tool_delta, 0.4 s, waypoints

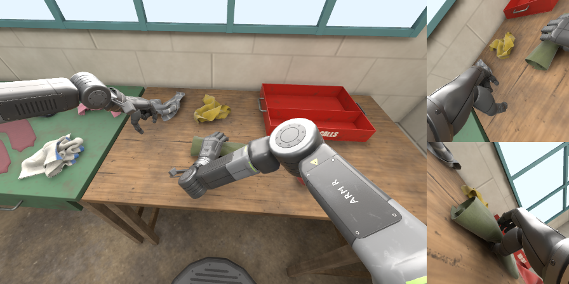R 18 541 450, 46 67 58, 1 -66 75, 39, tips 15 19 125, 21 74 126, 4 73 126, -13 73 121, -28 75 109. L -237 439 466, 0 100 0, -51 0 -86, 31, tips 15 -15 124, 15 -79 125, 6 -43 75, -10 -40 66, -22 -39 60. Base. Head 4 46. Camera 1373, 0 75 66, 100 0 0

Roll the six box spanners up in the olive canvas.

R501504498502500499513t499491499i500506500m500507500r500508500l500508500 L500500500500500499501t500500500i500500500m500500500r500500500l500500499 B500500500 E505500
